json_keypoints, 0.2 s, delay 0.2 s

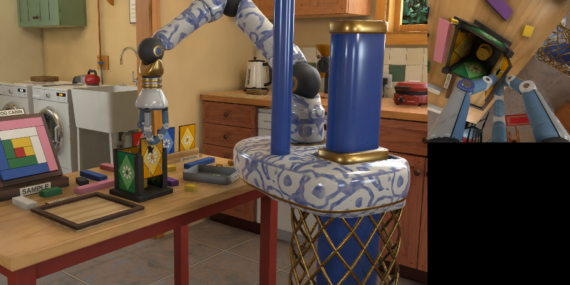R 230 393 171, 0 1 -100, -93 -37 0, 1, tips 0 -12 146, 6 4 145, -6 4 146. Base. Camera -1143 913 441, 87 -46 -19, -46 -89 0
{"arm": {"points": [230.8, 392.6, 291.3, 240.1, 397.4, 171.3, 220.3, 389.5, 171.3], "thumb": [0.0, -11.9, 146.3], "index": [5.8, 4.1, 145.4], "middle": [-5.7, 4.0, 145.7]}, "base": [0.0, 0.0, 0.000]}

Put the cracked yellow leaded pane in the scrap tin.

{"arm": {"points": [233.5, 389.5, 376.1, 241.9, 393.1, 256.0, 222.9, 385.5, 256.2], "thumb": [0.0, 1.0, 140.0], "index": [-7.9, -4.8, 136.4], "middle": [7.3, -5.0, 136.7]}}
